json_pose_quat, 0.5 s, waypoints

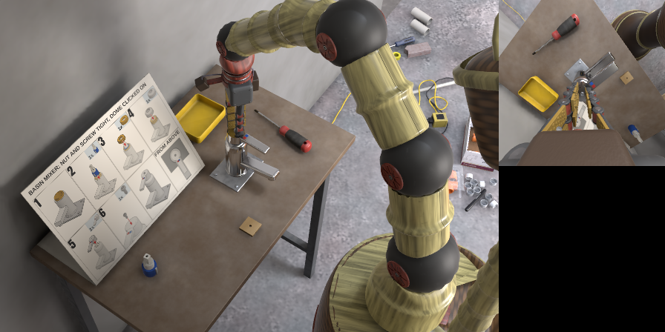R 485 -357 180, 0 0 -100, -50 86 0, 14. Base. Camera 171 661 1493, 16 -56 -81, -96 -27 0
{"arm": {"position": [0.485, -0.357, 0.180], "rotation": [0.002, -0.260, 0.966, 0.001], "gripper": 0.014}, "base": [0.000, 0.000, 0.000]}

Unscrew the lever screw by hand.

{"arm": {"position": [0.484, -0.353, 0.180], "rotation": [0.001, 0.077, 0.997, 0.002], "gripper": 0.007}}
